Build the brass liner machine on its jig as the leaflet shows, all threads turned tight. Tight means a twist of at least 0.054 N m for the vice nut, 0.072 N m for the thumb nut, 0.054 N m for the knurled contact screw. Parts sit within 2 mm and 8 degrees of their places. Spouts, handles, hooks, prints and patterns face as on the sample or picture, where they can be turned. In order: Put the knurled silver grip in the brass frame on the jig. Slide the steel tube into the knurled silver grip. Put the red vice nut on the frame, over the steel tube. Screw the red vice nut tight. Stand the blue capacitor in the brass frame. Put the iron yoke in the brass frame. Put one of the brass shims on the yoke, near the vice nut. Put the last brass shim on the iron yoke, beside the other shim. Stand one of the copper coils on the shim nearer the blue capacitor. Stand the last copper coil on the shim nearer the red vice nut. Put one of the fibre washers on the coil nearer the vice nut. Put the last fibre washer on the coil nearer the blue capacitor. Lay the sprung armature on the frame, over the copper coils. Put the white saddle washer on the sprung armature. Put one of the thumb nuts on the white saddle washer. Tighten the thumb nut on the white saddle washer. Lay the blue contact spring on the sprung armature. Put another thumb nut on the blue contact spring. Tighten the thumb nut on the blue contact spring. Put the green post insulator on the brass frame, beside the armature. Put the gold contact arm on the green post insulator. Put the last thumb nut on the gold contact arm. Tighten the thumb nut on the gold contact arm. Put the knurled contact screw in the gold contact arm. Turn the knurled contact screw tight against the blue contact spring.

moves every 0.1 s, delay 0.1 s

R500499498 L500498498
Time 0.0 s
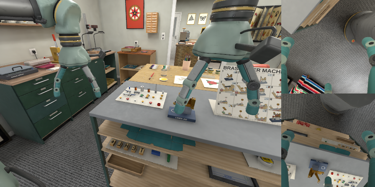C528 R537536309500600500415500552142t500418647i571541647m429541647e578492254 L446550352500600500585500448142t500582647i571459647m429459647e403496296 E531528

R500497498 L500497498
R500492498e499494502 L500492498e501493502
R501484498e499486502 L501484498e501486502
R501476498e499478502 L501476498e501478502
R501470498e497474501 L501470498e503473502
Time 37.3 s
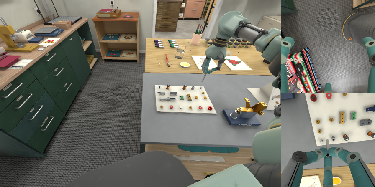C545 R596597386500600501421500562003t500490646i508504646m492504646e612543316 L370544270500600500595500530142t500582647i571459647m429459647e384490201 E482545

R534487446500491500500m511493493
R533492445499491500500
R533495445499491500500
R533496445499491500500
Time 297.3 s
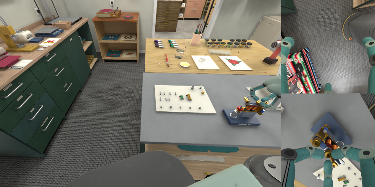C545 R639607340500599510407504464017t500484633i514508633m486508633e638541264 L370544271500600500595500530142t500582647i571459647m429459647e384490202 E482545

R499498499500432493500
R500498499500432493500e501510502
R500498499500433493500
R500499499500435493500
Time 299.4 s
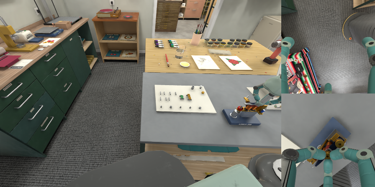C545 R639609341501599511513510401010t500486633i511506633m489506633e639545264 L370543271500600500595500530142t500582647i571459647m429459647e384489202 E482545

R500499499501551506500e500498501
R500499498501563507500
R500499499500567507500
R500499499500568507500t500503498
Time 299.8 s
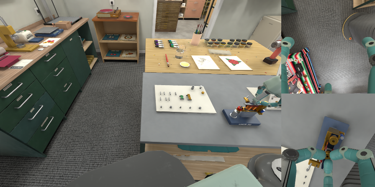C545 R638609341500599511456510411010t500486633i511506633m489507633e639544264 L370544271500600500595500530142t500582647i571459647m429459647e384490202 E482545

R500499499500568507500t500504498i496497498m504497497
R500499498500567507500
R500499498500567507500m505496496e499495501
R500499498500567508500
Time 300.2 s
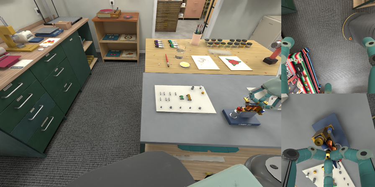C545 R639609341501599511408505461010t500487632i511506633m489507633e639542264 L370544271500600500595500530142t500582647i571459647m429459647e384490202 E482545

R500499498500568507500t500503498i496497497
R500499498501568507500
R500499498500568507500
R500499498501567507500
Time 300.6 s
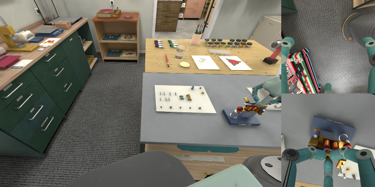C545 R638609341501599511413495548010t500487632i511506633m489507633e638538265 L370544271500600500595500530142t500582647i571459647m429459647e384490202 E482545

R500499498500567508500e497490504
R500499498500567507500
R500499498500567508500
R500499498500568507500e496487504
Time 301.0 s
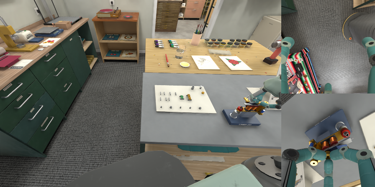C545 R638609341500599511465490593010t500487632i511506633m489508633e637535266 L370544271500600500595500530142t500582647i571459647m429459647e384490202 E482545

R500499498501568507500
R499499498500568507500
R499499498501567507500t500502500i495498497m504494496
R499499498500567508500e494486507
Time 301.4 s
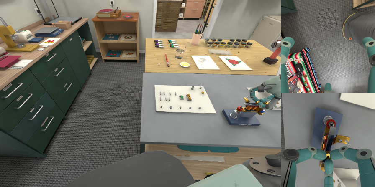C545 R638609341501599511544490589010t500487632i511506633m489508633e635530267 L370544271500600500595500530142t500582647i571459647m429459647e384490202 E482545

R499500498501567508500t500502499
R499500498500568508500
R499500498500568507500
R499499498500567507500
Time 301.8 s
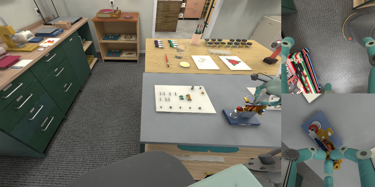C545 R638609341500599511595496530010t500487632i511506633m489507632e633524269 L370544271500600500595500530142t500582647i571459647m429459647e384490202 E482545

R499499498501557506500
R499499498501536504500
hold
hold
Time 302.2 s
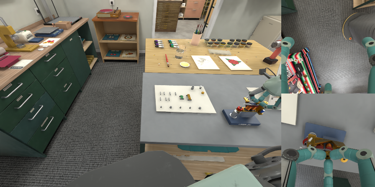C545 R639609341501599511593504462010t500487633i511506633m489507632e629517273 L370544271500600500595500530142t500582647i571459647m429459647e384490202 E482545

hold
R499499499500500500500m503496498
Rt500501500i498500499m501498499
Rt500499500i501500500m499500500
Rt500498500i502501500m498501500
Rt500497500i503501500m497502500
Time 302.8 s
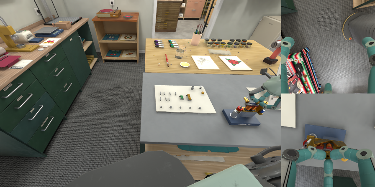C545 R638609341500599511591504459011t500486633i512506633m489507632e629516274 L370544271500600500595500530142t500582647i571459647m429459647e384490202 E482545

hold
Rm499501500
R500495498i501501500
R500492498500497500500
R500492498500480498500
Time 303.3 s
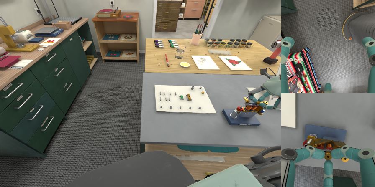C545 R638609341500599511591504459016t500484633i514507633m487508632e629516273 L370544271500600500595500530142t500582647i571459647m429459647e384490202 E482545

R500495499501458495500
R499498499501441493500
R499499499501434492500
R499499498500433492500
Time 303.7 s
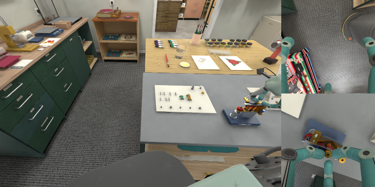C545 R638608341500599512600499507016t500484633i514508633m487508632e632521269 L370544271500600500595500530142t500582647i571459647m429459647e384490202 E482545

R500499499501433492500m499500501
R499499499500433492500e510524491
R499498499500433492500
R499498498500433492500
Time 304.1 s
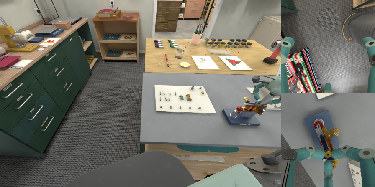C545 R638608341500599513571491570017t500484633i514508633m486508633e635527267 L370544271500600500595500530142t500582647i571459647m429459647e384490202 E482545

R500498498500433491500
R500499498500433491500
R499499499500432491500
R499499499500432492500
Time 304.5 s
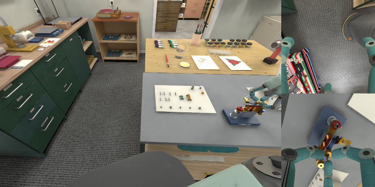C545 R638608341500599513498487599017t500484633i514508633m486508633e637533265 L370544271500600500595500530142t500582647i571459647m429459647e384490202 E482545

R499498499500433492500e504517499
R500498498500433491500
R500498498500433491500
R500499498500433491500
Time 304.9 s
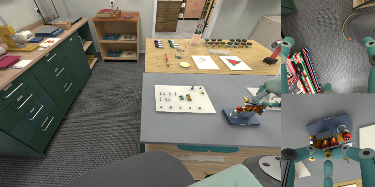C545 R638608341500599513426491567017t500484633i514508633m486508633e638538264 L370544271500600500595500530142t500582647i571459647m429459647e384490202 E482545

R500499499500433491500
R500499499500433491500
R500498499500432491500
R499498499499433492500e501511502
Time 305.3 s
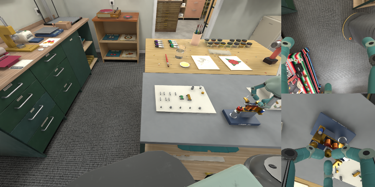C545 R638608341501599513400501493017t500484633i514508633m486508633e639541263 L370544271500600500595500530142t500582647i571459647m429459647e384490202 E482545

R500498499499433492500
R499499499500433492500
R500498499500432491500
R499498499500432491500
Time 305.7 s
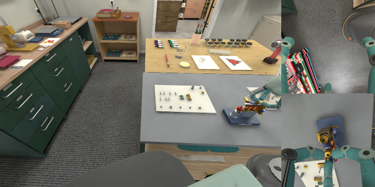C545 R638607341500599512436509424017t500484633i514508633m486508633e639543263 L370543271500600500595500530142t500582647i571459647m429459647e384489202 E482545

R499499499500435492500e501509502
R499502499500453494500
R500504499500475497500
R500505498
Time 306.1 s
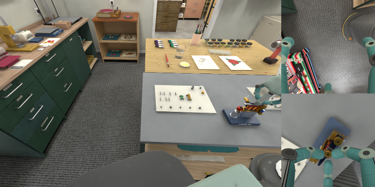C545 R638608341500599512511512401017t500484633i514508633m486508633e639547263 L370544271500600500595500530142t500582647i571459647m429459647e384490202 E482545

hold
hold
hold
Rt500503500i496498500m503498500
Rt500505500i495498500m505497500
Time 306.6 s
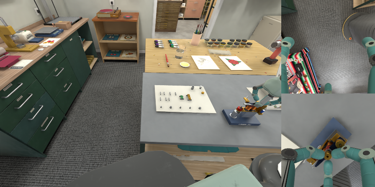C545 R638610341501599512514512402017t500484633i514508633m486508633e639547263 L370544271500600500595500530142t500582647i571459647m429459647e384490202 E482545

Rt500505500i495498500
Rt500500499i495497499m505497499
Rt500502498i497498497m503498497
Rt500503497i495497495m505497495
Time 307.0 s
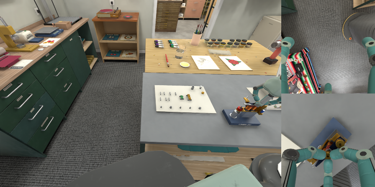C545 R639609341501599512514512402010t500486633i511506634m489506634e639547263 L370544271500600500595500530142t500582647i571459647m429459647e384490202 E482545

R500499499501502500500
R500499499501520503500i495498497m504498497
R500499499501542505500
R500499499500559508500m504497497
R500499499500566508500e499495503
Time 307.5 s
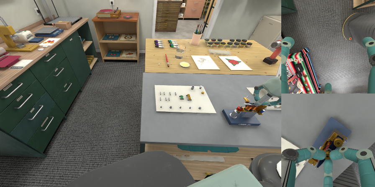C545 R638609341500599513494513401010t500486632i511506633m489506633e639546263 L370544271500600500595500530142t500582647i571459647m429459647e384490202 E482545

R500499499500567509500
R500499499500568508500
R500499498500567509500
R500499498500567508500e499494501
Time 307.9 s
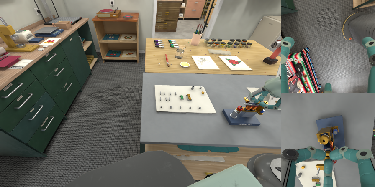C545 R638609341500599512424508435010t500486632i511506633m489506633e639544263 L370544271500600500595500530142t500582647i571459647m429459647e384490202 E482545

R500499498501567508500
R500499498500568508500i497496497
R500500498500568509500
R500499498500568509500
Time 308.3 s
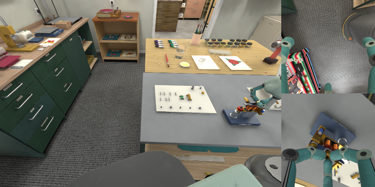C545 R638609341501599512402498520010t500486632i510506633m489506633e638540264 L370544271500600500595500530142t500582647i571459647m429459647e384490202 E482545

R499499498501567509500e498491503
R499499498501567508500
R499499498501567508500
R499500498500567509500e497490505
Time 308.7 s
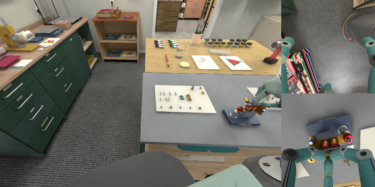C545 R638609341501599513439490578010t500487632i511506633m489507633e638537264 L370544271500600500595500530142t500582647i571459647m429459647e384490202 E482545

R499500498500567509500
R499499498500568509500
R499499498500568509500t500502500m505495496e496487504
R499500498500568509500
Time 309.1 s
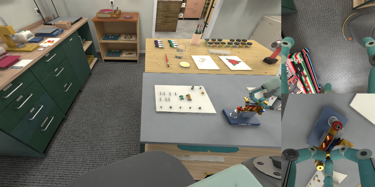C545 R638609341501599512515488598010t500487631i511506633m489508633e637533265 L370543271500600500595500530142t500582647i571459647m429459647e384490202 E482545

R499500498501567509500
R499500498500567508500
R499500498500567508500e493484508
R499500498500567509500i495498497m503494497
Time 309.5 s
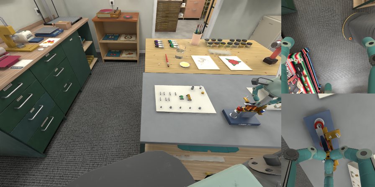C545 R638609341500599513582492557010t500487632i512506633m490508632e635527267 L370544271500600500595500530142t500582647i571459647m429459647e384490202 E482545

R499500498501567509500
R499500498501565508500
R499500498500548506500
hold
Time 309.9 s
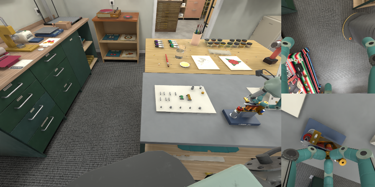C545 R639609341501599513596503472010t500486633i511505633m489507632e631519271 L370544271500600500595500530142t500582647i571459647m429459647e384490202 E482545

R499500499
hold
hold
Rt500502499i497499499m502497499
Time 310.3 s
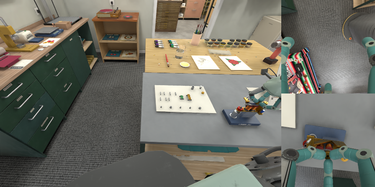C545 R639609341500599512591505459010t500486633i511505633m489506632e630518271 L370544271500600500595500530142t500582647i571459647m429459647e384490202 E482545

Rt500501500i499500500m501500500
Rt500499500i501501500m499501500
Rt500497500i503502500m497502500
hold
Ri502501500m498501500
R500497499i501501500
R499493498
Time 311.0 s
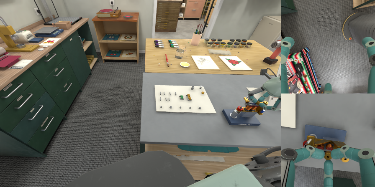C545 R638610341500599512591505460016t500483633i514507633m487508632e630519271 L370544271500600500595500530142t500582647i571459647m429459647e384490202 E482545

R499492498501490499500
R499493499500469496500t500501500i500501500
R500496499500449493500e511520490
R500498499500437492500m499500501
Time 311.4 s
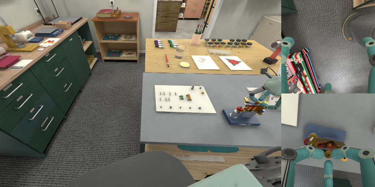C545 R638608341500599512598503478016t500484633i514508633m487508632e632521269 L370544271500600500595500530142t500582647i571459647m429459647e384490202 E482545

R500499499500434492500
R499499499500433492500
R500499499500433491500
R499498498500432491500
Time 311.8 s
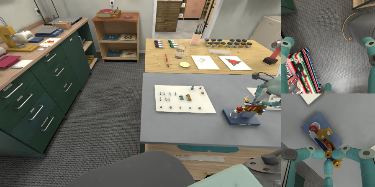C545 R638608341500599512589494545016t500484633i514508633m486508633e634527267 L370544271500600500595500530142t500582647i571459647m429459647e384490202 E482545

R499498498500432491500
R499498498500433491500e505517497
R500499499500433492500
R500499499500433492500
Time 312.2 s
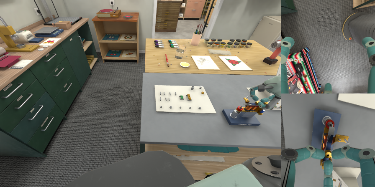C545 R638608341501599513518487597016t500484633i514508633m486508633e637533264 L370544271500600500595500530142t500582647i571459647m429459647e384490202 E482545

R500499498499433492500
R499498498500433491500
R499498498500433491500e503514499
R499498499500432491500
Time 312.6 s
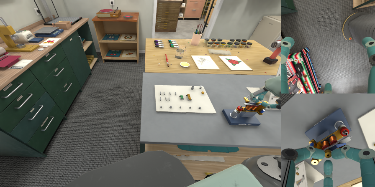C545 R638608341500599512450489586016t500484633i514508633m486508633e638536264 L370543271500600500595500530142t500582647i571459647m429459647e384490202 E482545

R500499499500433491500
R500499499500433491500
R500499498500433492500
R500498499500432492500
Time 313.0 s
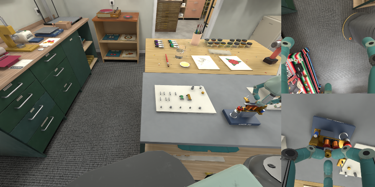C545 R638608341501599513403498523016t500484633i514508633m486508633e639540263 L370543271500600500595500530142t500582647i571459647m429459647e384489202 E482545

R500498499500433492500e502512499
R500498499500433491500
R499499499500433491500
R499499499500432491500
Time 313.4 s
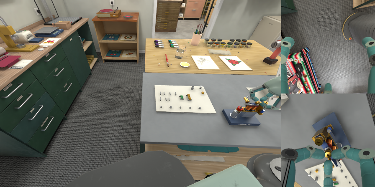C545 R638608341500599513416507446016t500484633i514508633m486508633e639544263 L370544271500600500595500530142t500582647i571459647m429459647e384490202 E482545

R499499499500432492500
R500498499500433491500
R500500498500443493500e501509500
R500503499500464495500
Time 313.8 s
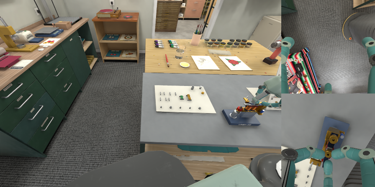C545 R638608341500599512482512402016t500484633i514508633m486508633e639546263 L370544271500600500595500530142t500582647i571459647m429459647e384490202 E482545

R499505499
hold
hold
hold
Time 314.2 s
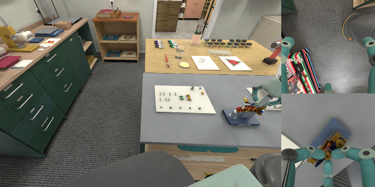C545 R638611341501599512514512402016t500484633i514508633m486508633e639549263 L370544271500600500595500530142t500582647i571459647m429459647e383490202 E482545

hold
Rt500505500i495497500m505497500
hold
Rt500503500
